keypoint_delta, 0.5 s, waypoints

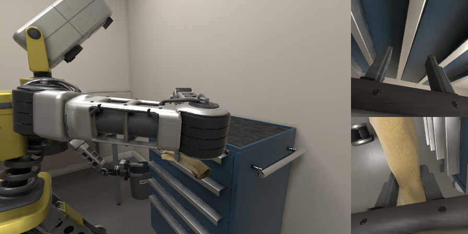R 26 254 557, 0 100 0, 82 0 57, 34. L -203 510 908, 100 5 5, 5 -100 0, 55. Base. Camera 614, 0 20 98, 100 0 0

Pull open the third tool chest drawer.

R500498500507500505491499494 L581508531499498498501498496 B500500500
